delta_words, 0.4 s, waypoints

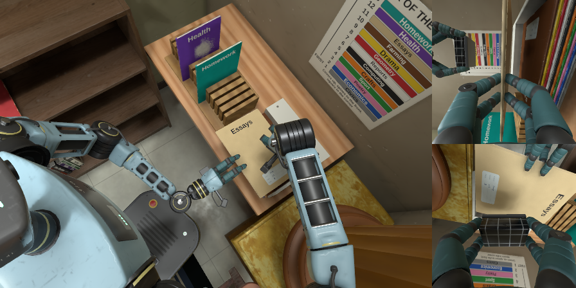R 211 690 215, 18 96 20, -75 0 66, 67, tips 18 -41 132, 19 42 132, -19 42 132, -19 -41 132. L 100 804 196, 83 0 56, 0 100 0, 0, tips 19 7 130, 19 -8 130, -19 -9 131, -19 7 130. Base. Camera 1724, 3 95 31, 100 -3 0

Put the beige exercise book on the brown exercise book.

R right 0 close 14t500518498i499468494m501468494r501531494 L right 10 down 22 near 1 tipaway 0t500480488i500530479m500532478r500469479 B500500500
